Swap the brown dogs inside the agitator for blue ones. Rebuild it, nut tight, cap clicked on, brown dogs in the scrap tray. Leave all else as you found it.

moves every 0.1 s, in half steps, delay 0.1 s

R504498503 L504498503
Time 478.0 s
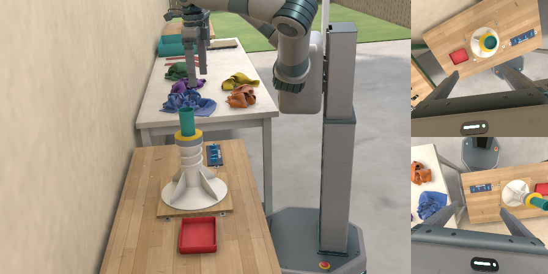C524 R490593683500600500477500403128e519542762 L486595578500600500523500597128e557541532

B499503502
B495512508
L502498498 B490525516
B485537523
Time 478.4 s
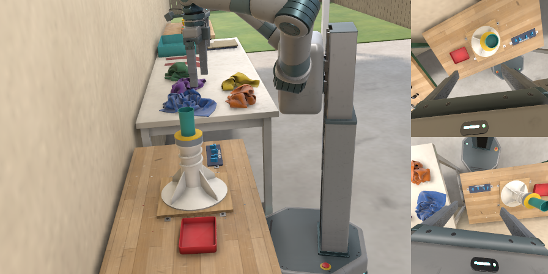C524 R491593678500600499479499402128e517542755 L489595572500600499521500598128e561541526

B482547530
R504498488 B478553535
B476557537
B476558538
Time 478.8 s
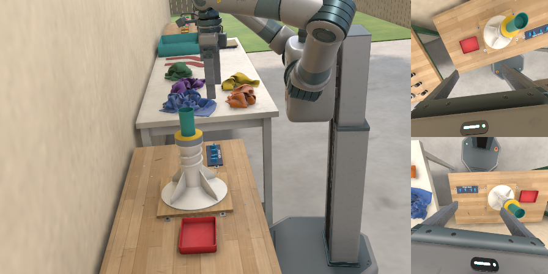C524 R495593641500600500489500401128e513542722 L503595536500600500511500599128e579542499

B477557537
B478553535
B481546530
B485537525
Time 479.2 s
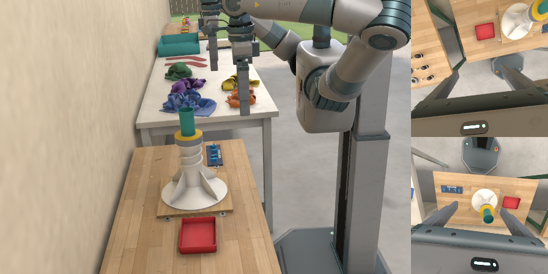C524 R503593605500600501499501400128e513542689 L522595502500600501501499600128e601541474

B490527518
B494515510
hold
hold
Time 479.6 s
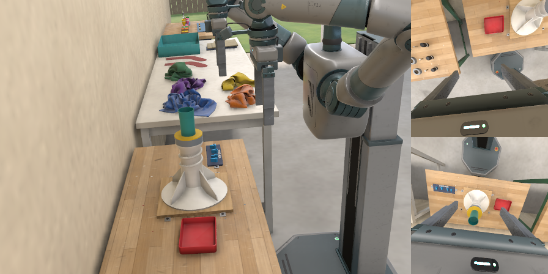C524 R506593594500600501503501400128e513542678 L529595492500600501497499600128e609541466

hold
hold
hold
hold
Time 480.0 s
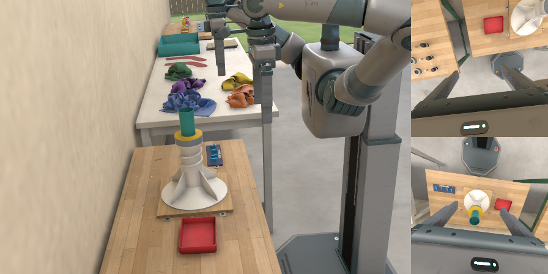C524 R506593595500600500502500400128e513542678 L529595493500600500498500600128e609541466

hold
hold
hold
hold
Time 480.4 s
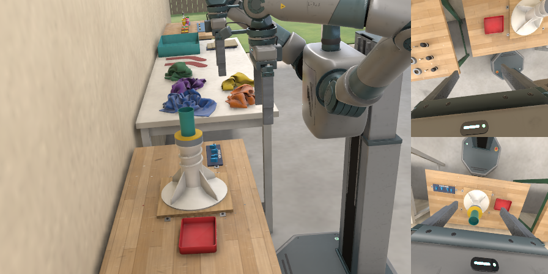C524 R506593595500600500502500400128e513542678 L529595492500600500498500600128e609541466

hold
hold
hold
L502498502
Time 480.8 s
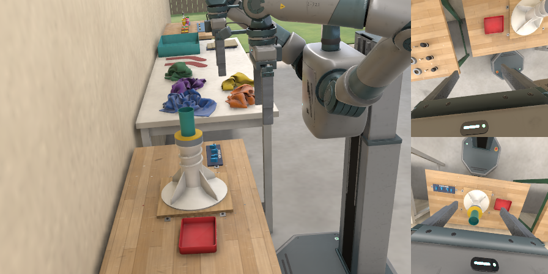C524 R506593595500600500502500400128e513542678 L529595492500600500498500600128e609541466

L504500501502498502500
L505502497
L507504491505496505500
L506506487505494505500
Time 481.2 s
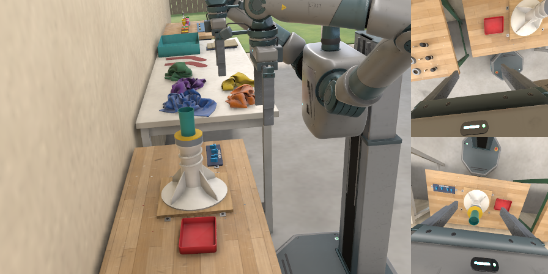C524 R506593595500600500502500400128e513542678 L529596491499600502496498600128e610543465

L506508485507492505500
L506512485509492505500
L506514485511492508500
L506518483513492508500
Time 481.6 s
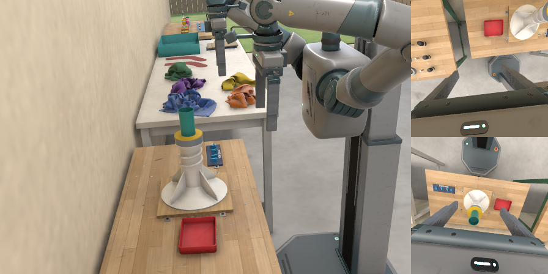C524 R506593595500600500502500400128e513542678 L530598488495600507492492599128e613549461

L506522483513492508500e522552471
L504526482515490508500
L500528484515490510500
L496532487517490510500
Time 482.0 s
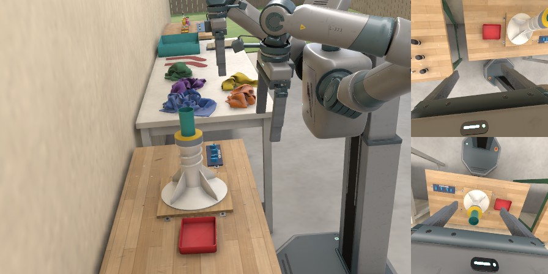C524 R506593595500600500502500400128e513542678 L530602485489598516487483598128e617559456

L491534491519492509500e505578464
L488536496519494509500e497584463
L482538501519496509500e491588464
L477538507519496509500e484586467
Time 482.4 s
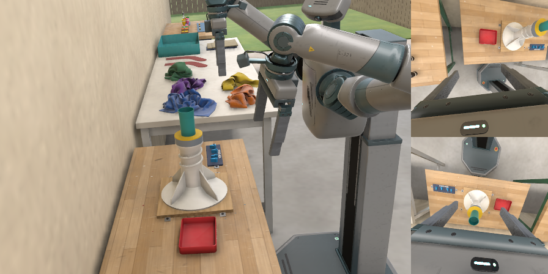C524 R506593595500600500502500400128e513542678 L528609483483595526484471594128e618573449

L471538516521498509500e476592468
L464536523521500509500e466590471
L459536531519502509500e453590473
L452532538517504506500e445586476
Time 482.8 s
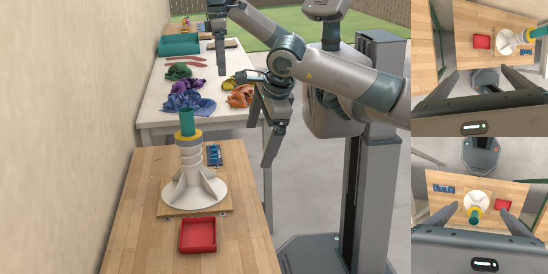C524 R506593595500600500502500400128e513542678 L523615486479591537485460590128e615585446

L449528547517506506500e434580481
L446524555515508506500e428576484
L443518561513510506500e421566491
L442512567511510506500e412556496
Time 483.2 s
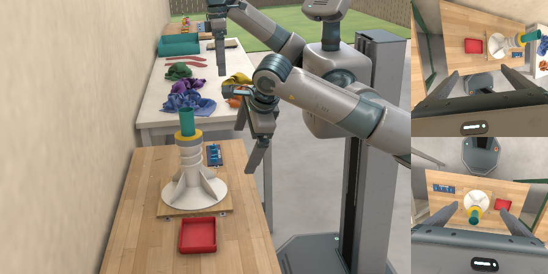C524 R506593595500600500502500400128e513542678 L513620495477585548491449586128e601601442

Re499500494 L442508571509512505500e407546499
L445502575508512503500e402538506
Re501500496 L447500575504514501500e398524510
L451498576498514498500e393514513
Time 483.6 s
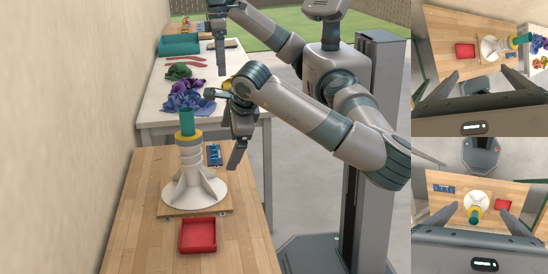C524 R506593595500600500502500400128e513541678 L503622507480582553498445584128e585608443

Re500498498 L456498571495512495500e396500520
Re500498498 L462496565491512493500e398490524
Re497508495 L468496558487510490500e401480526
L470496552481510489500e405470531
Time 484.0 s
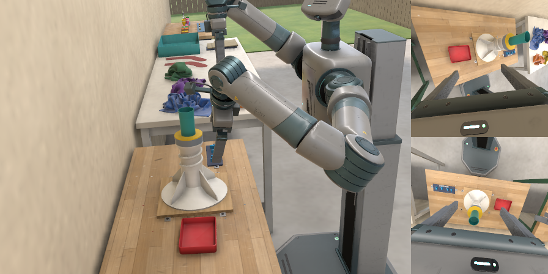C524 R506593595500600500502500400128e513541678 L496622518487585551502449586128e567607447

L473494547477506489500e406464535
L476490541475506488500e414458536
L481486534475504490500e420456539
L482484528473502490500e428450540
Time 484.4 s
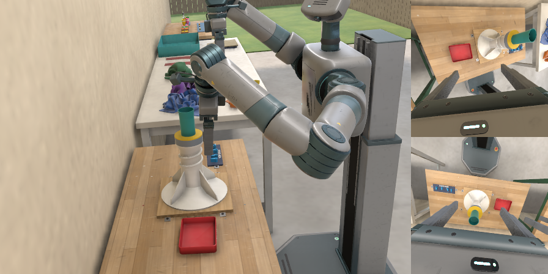C524 R506593595500600500502500400128e513542678 L491621525495592539502461592128e552600453

L484482524473502492500e434450541
L487480520473500494500e444444541
L488478516472500496500e450446539
L490476513472498496500e456448538
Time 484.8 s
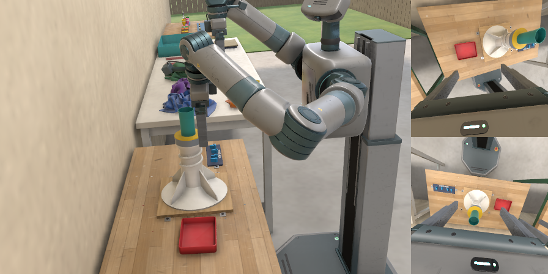C524 R506593595500600500502500400128e513542678 L488618528499597523501477597128e543591460

L490476511474498496500e462448537
L493476509478496499500e469452534
L493476507480496499500e473460531
L495478505482496499500e478464527
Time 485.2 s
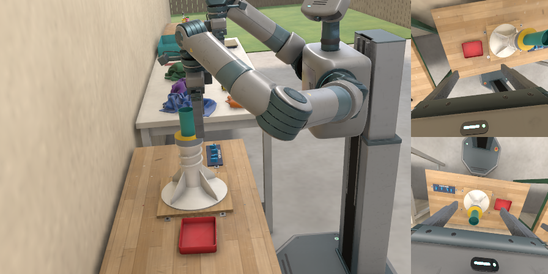C524 R506593595500600500502500400128e513542678 L487614530500600510499490600128e537583466

L497482504484498500500e483470524
L499484504488498500500e487476518
L499486504492498501500e490482515
L502490502494498501500
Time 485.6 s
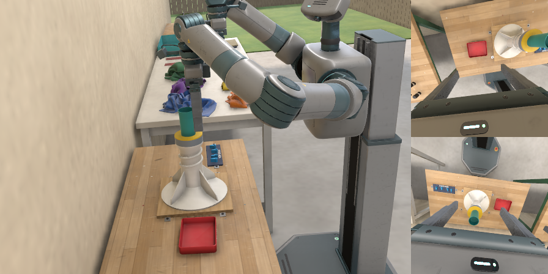C524 R506593595500600500502500400128e513542678 L486612530500600502498498600128e535578469

L502494502
hold
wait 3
L503496505
hold
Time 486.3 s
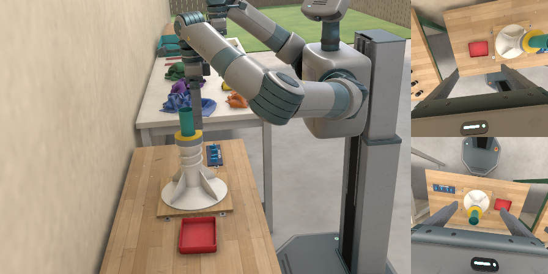C524 R506593595500600500502500400128e513542678 L486611530500600500497500600128e535577469

L503496505
L503496505
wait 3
R495506520 L499500520500502500460e492488511
R486516538 L494502542500502500460e487472522
R475530565 L488506569500500500463e478454539
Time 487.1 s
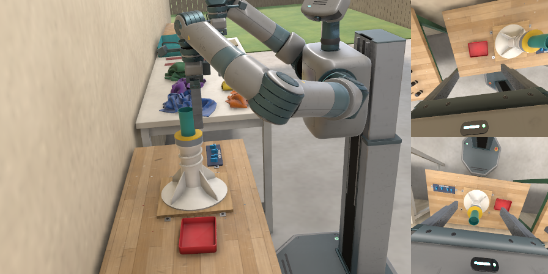C524 R505593596500600500502500400128e513542680 L486611532500600500498500600104e534575471

R465540588 L481508592e466452554
R456552609 L476512616500500500500e448460571
R450558622 L473514632e431470587
R447564630 L470516643e423478600
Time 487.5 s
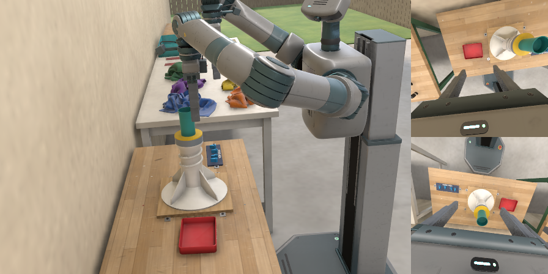C524 R499601611500600500502500400128e511550696 L482613548500600500498500600082e527567482

R445566632 L469516647e422482608
R447566634 L469516647e425488615
R447566634 L471518647e429492619
R445566634 L472522641e434498622
